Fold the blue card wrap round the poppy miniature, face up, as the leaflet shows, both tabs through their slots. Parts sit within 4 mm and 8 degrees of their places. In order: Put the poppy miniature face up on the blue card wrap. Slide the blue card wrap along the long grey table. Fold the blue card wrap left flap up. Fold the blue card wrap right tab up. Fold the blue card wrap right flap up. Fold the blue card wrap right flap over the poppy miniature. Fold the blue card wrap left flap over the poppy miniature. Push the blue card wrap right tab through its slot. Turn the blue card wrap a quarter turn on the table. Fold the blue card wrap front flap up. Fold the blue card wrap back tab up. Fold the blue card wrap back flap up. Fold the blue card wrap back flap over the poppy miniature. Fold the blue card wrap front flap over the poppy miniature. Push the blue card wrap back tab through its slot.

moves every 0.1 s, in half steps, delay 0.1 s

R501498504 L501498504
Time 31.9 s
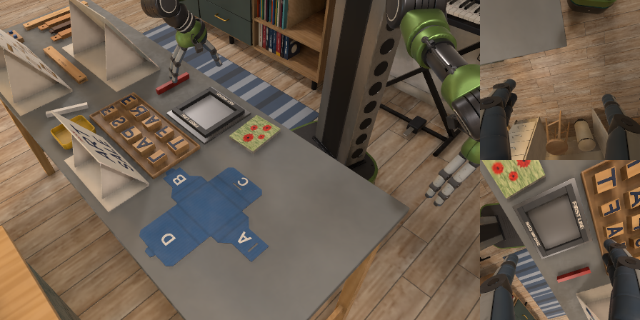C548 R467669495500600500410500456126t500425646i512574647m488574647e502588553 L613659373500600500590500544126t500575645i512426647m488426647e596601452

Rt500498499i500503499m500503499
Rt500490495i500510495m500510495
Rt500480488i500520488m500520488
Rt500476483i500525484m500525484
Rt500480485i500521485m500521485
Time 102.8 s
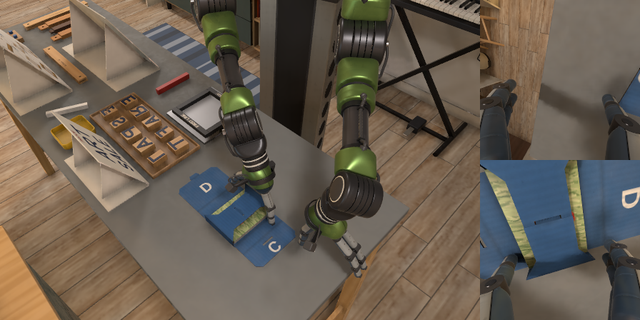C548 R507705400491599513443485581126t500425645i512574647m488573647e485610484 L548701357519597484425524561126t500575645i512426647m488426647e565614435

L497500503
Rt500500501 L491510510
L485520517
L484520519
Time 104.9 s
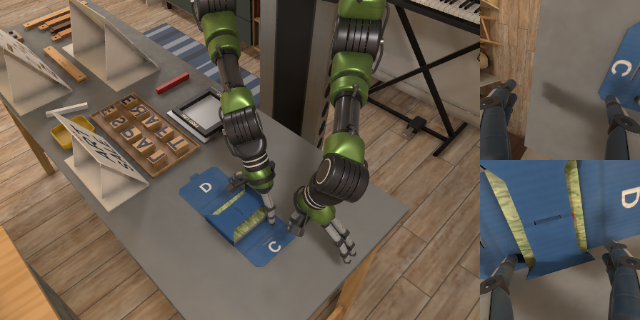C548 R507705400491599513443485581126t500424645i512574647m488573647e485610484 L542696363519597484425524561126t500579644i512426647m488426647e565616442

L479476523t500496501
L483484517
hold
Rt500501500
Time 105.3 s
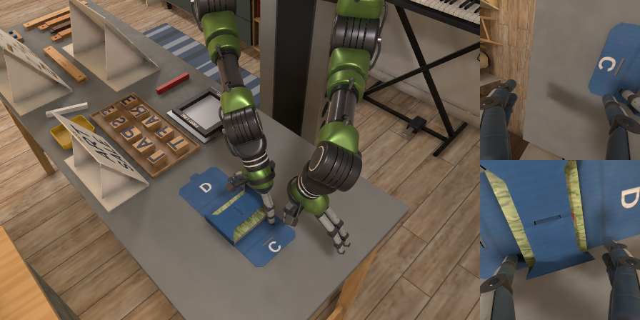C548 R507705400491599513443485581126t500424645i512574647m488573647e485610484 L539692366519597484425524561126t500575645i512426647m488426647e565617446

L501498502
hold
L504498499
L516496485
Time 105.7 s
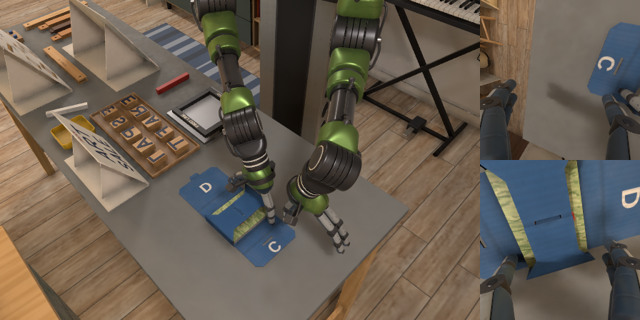C548 R507705400491599513443485581126t500425645i512574647m488573647e485610484 L539692367519597485425524561126t500575645i512426647m488426647e565617446

L532496468
Rt500501501 L542508455
L545526452
L534544465
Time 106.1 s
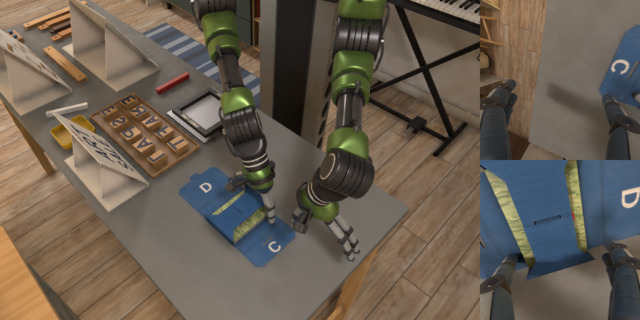C548 R507705400491599513443485581126t500425645i512574647m488573647e485610484 L545692361519597485425524561126t500575645i512426647m488426647e565616442

L519552482
L507538497
L501518502
hold
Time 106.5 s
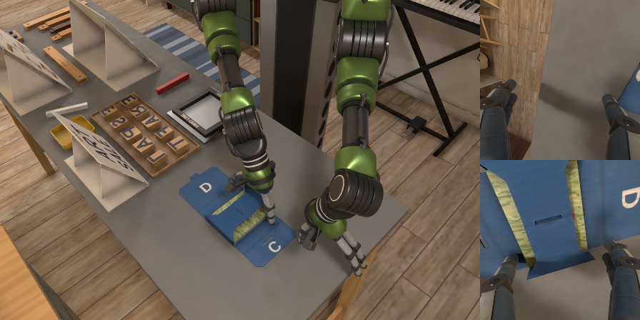C548 R507705400492599512443485581126t500425646i512574647m488573647e485610484 L548700357519597485425524561126t500575645i512426647m488426647e565614436

hold
hold
L493512509
L485522517
L482520520
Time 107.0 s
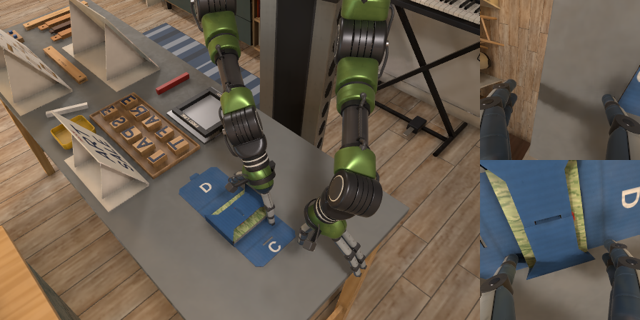C548 R507705400492599513443485581126t500425646i512574647m488573647e485610484 L548701357519597485425524561126t500575645i512426647m488426647e565614436

L485510517
L488502513
L490500513
hold
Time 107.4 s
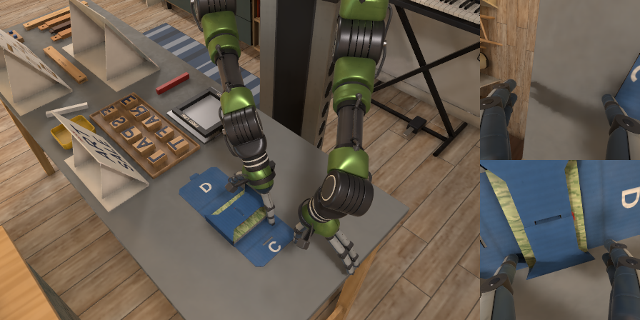C548 R507705400492599513443485581126t500425646i512574647m488573647e485610484 L545704360519597485425524561126t500575645i512426647m488426647e564615437

Rt500500499
Lt500503499
Lt500504499
hold
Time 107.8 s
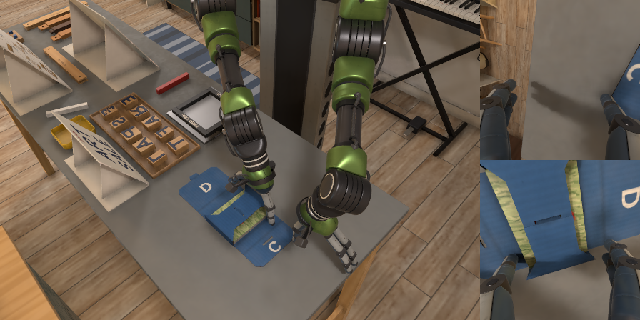C548 R507705400491599513443485581126t500425645i512574647m488573647e485610484 L545704361518597485425524561126t500572646i512426647m488426647e564615438

Rt500500501 Lt500505499
L499498503t500505498
L499494503t500506498
L498490505t500506497
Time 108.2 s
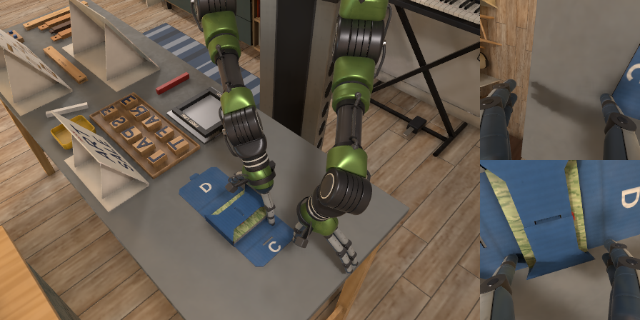C548 R507705400491599513443485581126t500425646i512574647m488573647e485610484 L545703361518597485425524561126t500573647i512426647m488426647e564615438

L498484505t500506497
L496480506
L495474509t500507496
L491472510
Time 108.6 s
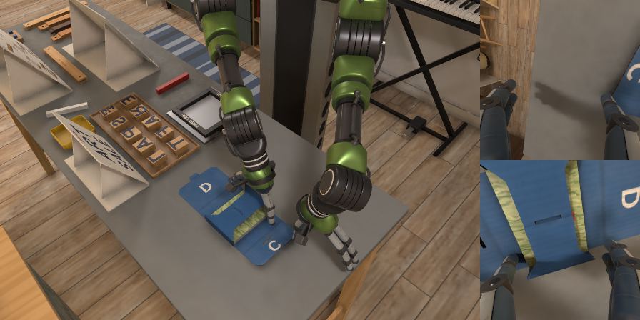C548 R507705400492599513443485581126t500425646i512574647m488573647e485610484 L545701361519597484425525561126t500573647i512426647m488426647e565615439

L488468513t500508496
L486466514t500501500
L484468519t500497502
Rt500501500 L481472523t500495502
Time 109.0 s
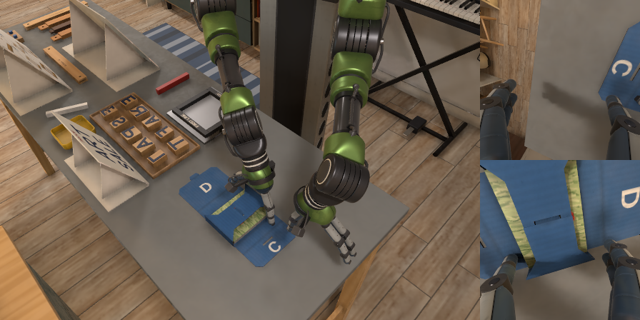C548 R507705400492599513443485581126t500424646i512574647m488573647e485610484 L543695363519597484425524561126t500580643i512426647m488426647e565616442

L479476523
L483484517
Rt500501500
hold
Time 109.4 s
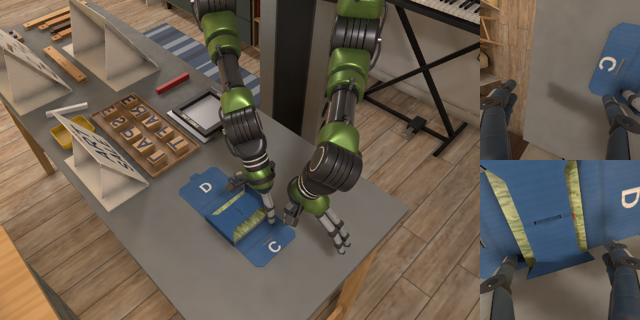C548 R507705400491599513443485581126t500424645i512574647m488573647e485610484 L540692366519597484425524561126t500575645i512426647m488426647e565617446

hold
L501498502
L504500499
L522510479
Rt500501501 L542526460
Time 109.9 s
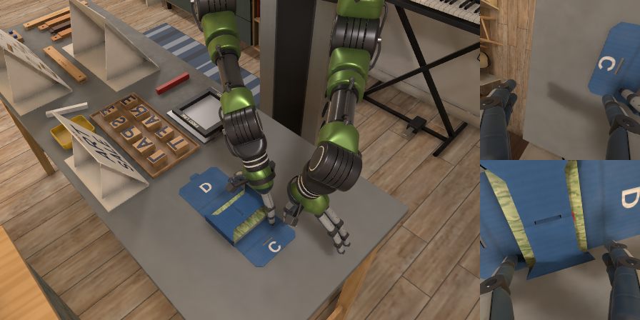C548 R507705400491599513443485581126t500425645i512574647m488573647e485610484 L540692366519597485425524561126t500575645i512426647m488426647e565617446

L544544454
Rt500502501 L535556464
Rt500502501 L517550484
L503536501500500500500
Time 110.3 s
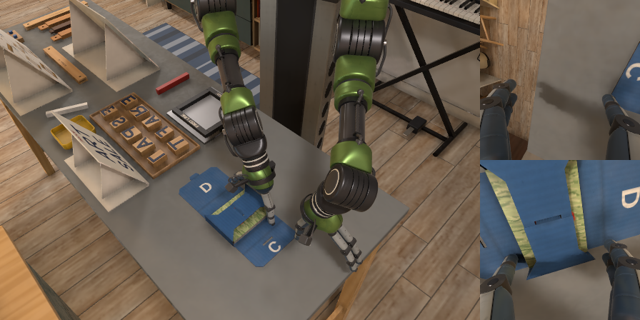C548 R507705400491599513443485581126t500425645i512574647m488573647e485610484 L547700359519597485425524561126t500575645i512426647m488426647e565615438

L492518512
L489506515
L489500515
L488500513
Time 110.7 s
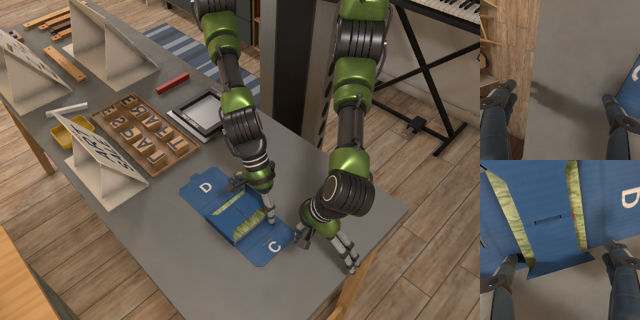C548 R507705400492599513443485581126t500425645i512574647m488573647e485610484 L546704360519597485425524561126t500575645i512426647m488426647e565615437

hold
Lt500502500
hold
Lt500505499
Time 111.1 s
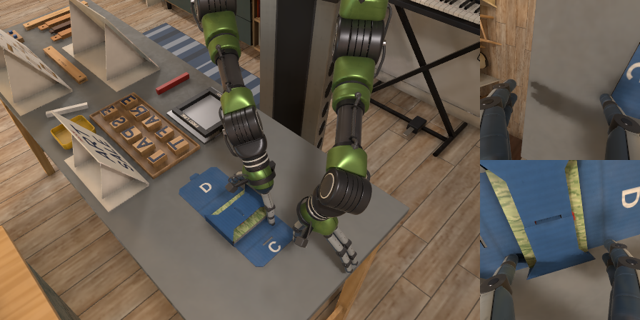C548 R507705400491599513443485581126t500425646i512574647m488573647e485610484 L545703361518597485425524561126t500572647i512426647m488426647e564615438

hold
Lt500506497
L498498505t500507497
Rt500501500 L496496506t500507496
L496494506t500508496
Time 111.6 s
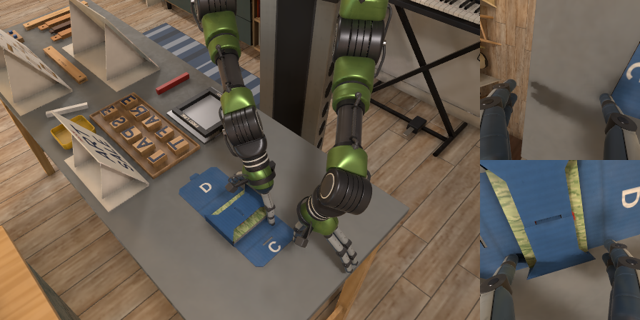C548 R507705400491599513443485581126t500425646i512574647m488573647e485610484 L545703361518597485425524561126t500572647i512426647m488426647e564615438

L496490506
L496486506t500509496
Rt500500501 L496482506t500509496
L495480509t500510495
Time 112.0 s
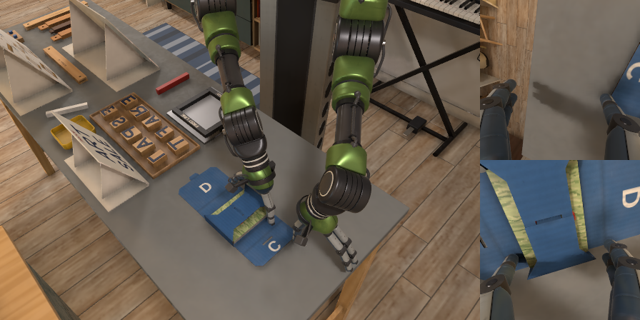C548 R507705400491599513443485581126t500426645i512574647m488573647e485610484 L545702361519597485425524561126t500572647i512426647m488426647e565615439

L493476509
Rt500499500 L492474512t500511495
L488470513
Rt500499499 L485470517t500511495
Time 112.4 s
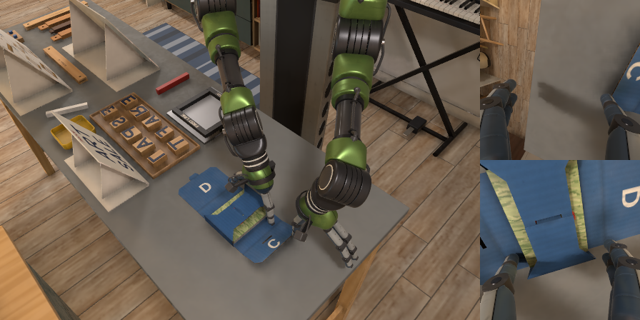C548 R507705400492599512443485581126t500426646i512574647m488573647e485610484 L544698362519597484425525561126t500573646i512426647m488426647e565616441

L481470523t500511495
Rt500498499 L478474526
L476478527t500511495
L480488521
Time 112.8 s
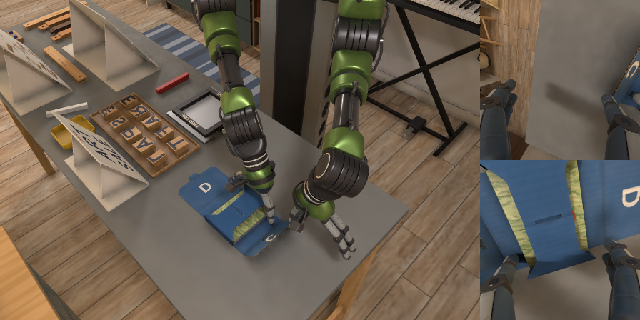C548 R507705400491599512444485581126t500426646i512574647m488573647e485610484 L542693364519597485425524561126t500575646i512426647m488426647e565617444

hold
Rt500499499
Lt500504498
Lt500501499
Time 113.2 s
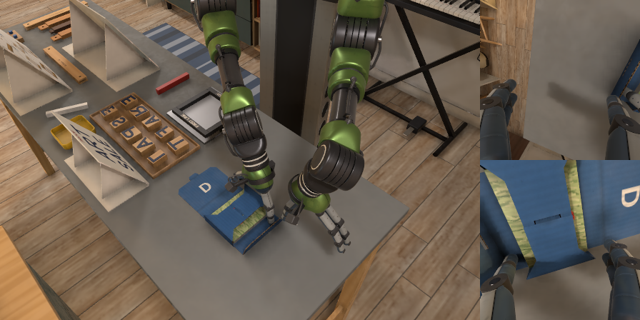C548 R507705400491599513444485581126t500425646i512574647m488573647e485610484 L540691367518597486425523562126t500582643i512426647m488426647e565617446

Lt500498500
L507506495t500496501
L524510473t500496501
L538520459t500497501
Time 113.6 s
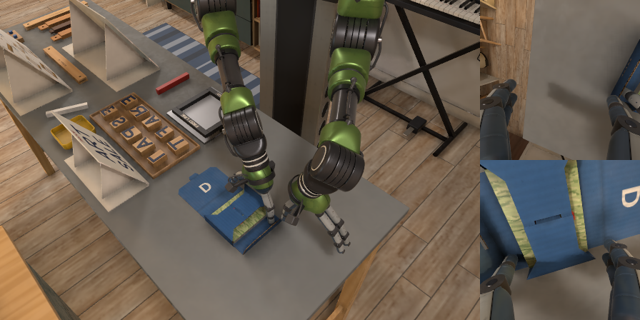C548 R507705400491599513444485581126t500425645i512574647m488573647e485610484 L540691366517597486425522562126t500580643i512426647m488426647e565617445

L534540461t500498501
L522552479t500497502
L504548499
L488532518
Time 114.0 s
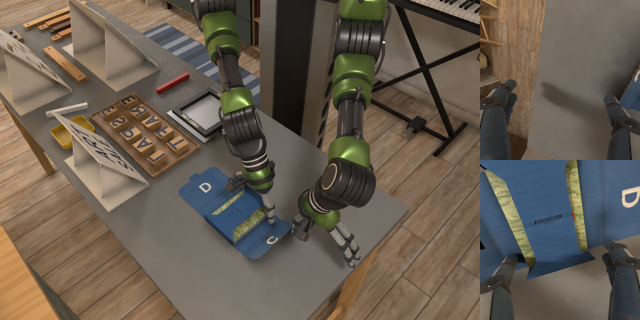C548 R507705400491599513443485581126t500425645i512574647m488573647e485610484 L545697360518597486425523561126t500577644i512426647m488426647e565615439

L468512534
L460498546
L456484547
Rt500499500 L461484548t500506498
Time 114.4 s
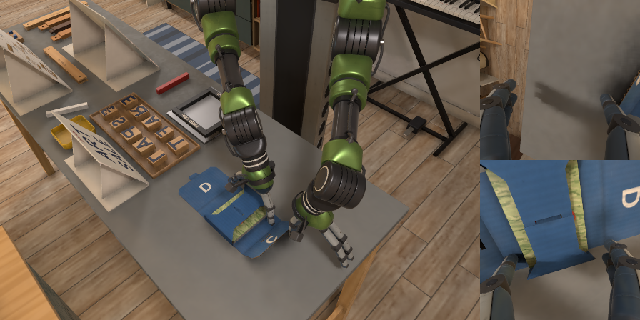C548 R507705400491599513443485581126t500425645i512574647m488573647e485610484 L542701364519597485425524561126t500569648i512426647m488426647e564616441

L468488539t500510496
Rt500498500 L479492523t500509496
L486492514t500507497
L491496510
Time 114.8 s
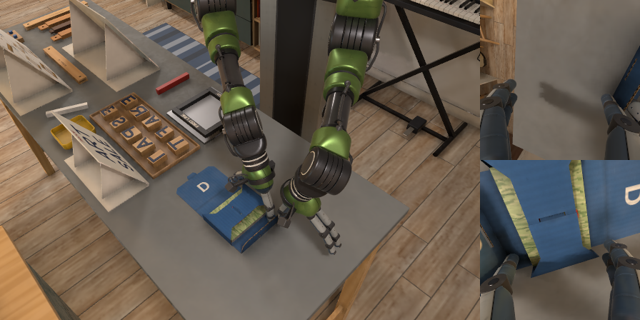C548 R507705400492599512443485581126t500426646i512574647m488573647e485610484 L536698370518597485425524561126t500575646i512426647m488426647e564618447

Rt500498499
L502500499
L517502483
Rt500497498 L534506465
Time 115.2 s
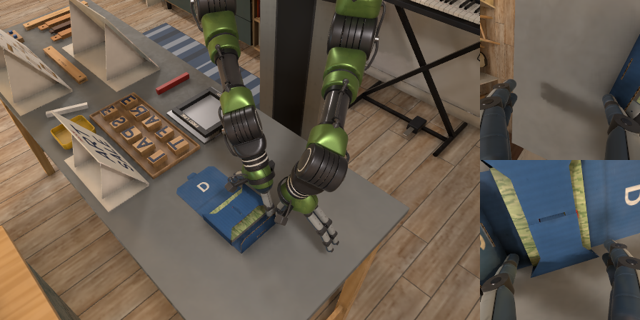C548 R507705400492599512443485581126t500426646i512574647m488573647e485610484 L535698371519597485425524561126t500576645i512426647m488426647e564618448

L545508452t500501499
R500502504 L544494454
R500490504t500498499 L531462470t500499500
R498472505 L507436497t500497501
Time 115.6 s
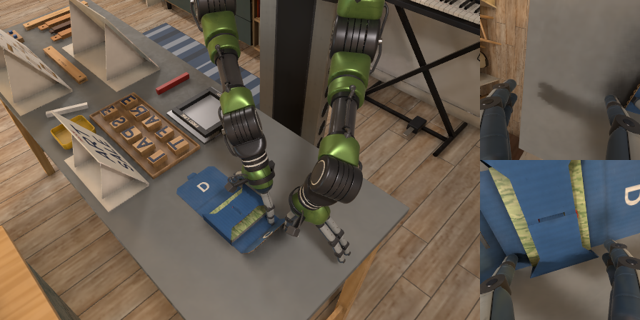C548 R507705400491599513443485581126t500425645i512574647m488573647e485610484 L542699364518597485425524561126t500578644i512426647m488426647e564616442

R495442509 L474434532t500497502
R480426519t500500501 L445450563
R452432543501500502500t500501501 L425472582
R424454564t500502501 L418488591
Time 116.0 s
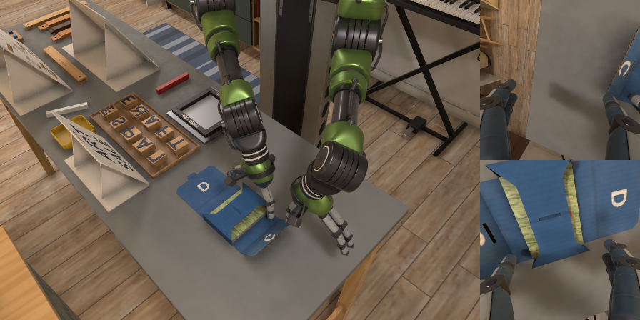C548 R506697401491599514444483581126t500423644i512574647m488573647e484612488 L539689366518597485424524561126t500576645i512426647m488426647e565618447

R407480576503500503500 L415498594
R400496578 L415502594
R398504579505500502500 L414504592
R399508581505500502500 L413506590
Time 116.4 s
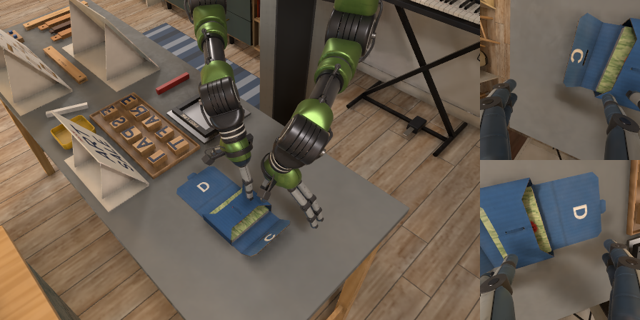C548 R491692412490598515444482581126t500425646i512574647m488573647e479617503 L525688382519597485425524561126t500575646i512426647m488426647e565619457

R399508581506500504500 L412506587
R399508581 L407510580
R398508579504500505500 L397514567500500500500
R400510578 L392520554
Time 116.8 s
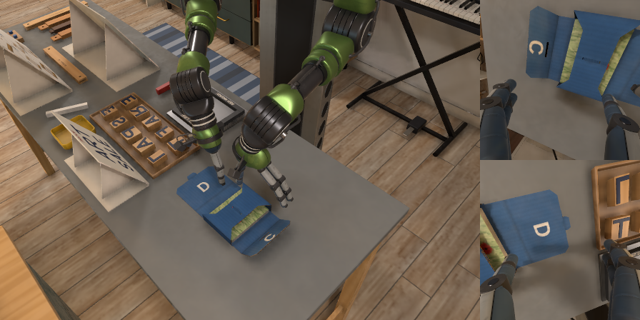C548 R473693426489598517444479580126t500425646i512574647m488573647e476620516 L509689397519597485425525561126t500575646i512426647m488426647e565620462

R402512578503500503500 L393530545500500500500
R410520572503500503500 L409542541500500500500
R432536557 L435552537
R457546539 L464554527
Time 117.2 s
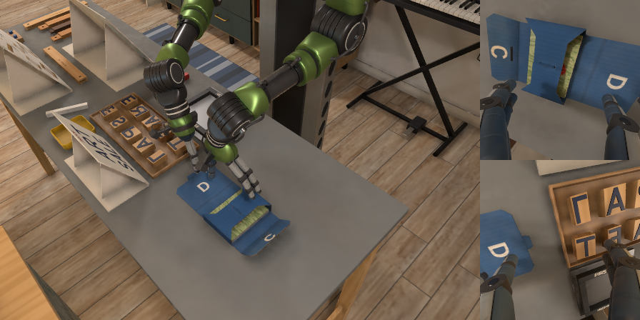C548 R456696440487597519444477580126t500425646i512574647m488573647e476620525 L491694405521597484425526561126t500575646i512426647m488426647e558619458

R482544520 L484544515499500503500
R500530504 L496530506
R509516494501500502500 L501518502
R513506489 L501510502
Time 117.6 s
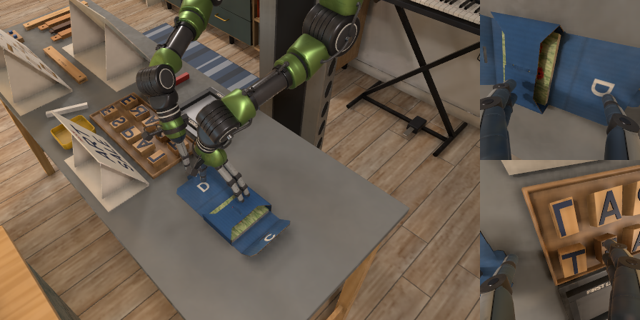C548 R450703444487597519444476580126t500425646i512574647m488573647e476620525 L486702409520597484425526561126t500575646i512426647m488426647e554618456

R513502489 L503508501
R513502489
Rt500494498 Lt500501499
Rt500492497
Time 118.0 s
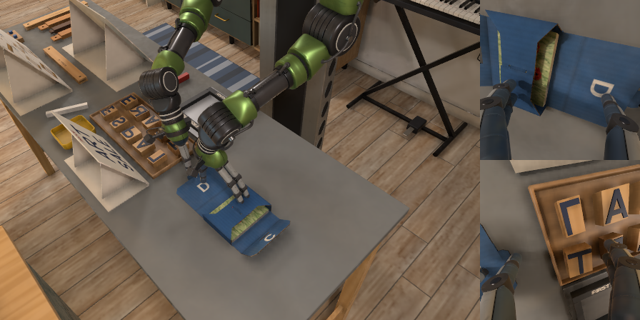C548 R452703442486597519445476580126t500431648i512574647m488573647e476620524 L486703409519597485425524561126t500574646i512426647m488426647e554618456

Rt500489496 Lt500502498
Rt500487495
Rt500486494 Lt500503499
R504502499t500485493
R498502501503496501500t500484492 Lt500504499
